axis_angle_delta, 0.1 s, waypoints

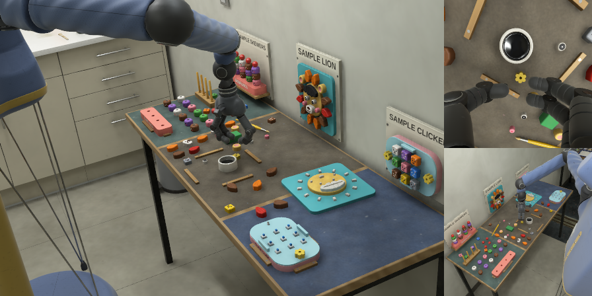R 571 -590 866, 3 -2 -100, -16 99 -2, 28, tips 0 -26 159, 15 25 161, -15 24 160. Base. Camera -622 -1880 1735, 59 67 -45, 71 -70 -11

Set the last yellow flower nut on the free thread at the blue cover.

position: 0.1 0.4 -0.4; rotation: 0.28 0.30 0.91 4.7; gripper: 2.9; thumb: 0.0 -0.1 0.0; index: 0.0 0.0 0.0; middle: 0.0 -0.1 0.1
base: 0.0 0.0 -0.1
